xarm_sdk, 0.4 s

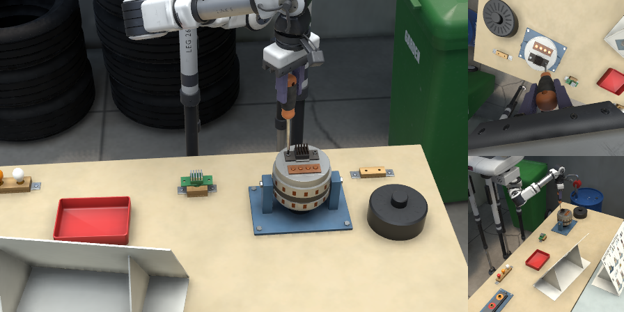R 653 43 318, 1 0 -100, 60 -80 0, 31. Base. Camera 1876 -158 1261, -74 5 -67, 8 100 0
arm.set_servo_cartesian([653.1, 43.3, 317.8, 179.9, -0.5, 37.2])
arm.set_gripper_position(242)
base.move(0.0, 0.0, 0.0)

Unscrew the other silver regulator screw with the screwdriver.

arm.set_servo_cartesian([652.8, 43.4, 322.7, 179.9, -0.5, 35.8])
arm.set_gripper_position(167)
base.move(-0.2, 0.1, 0.0)
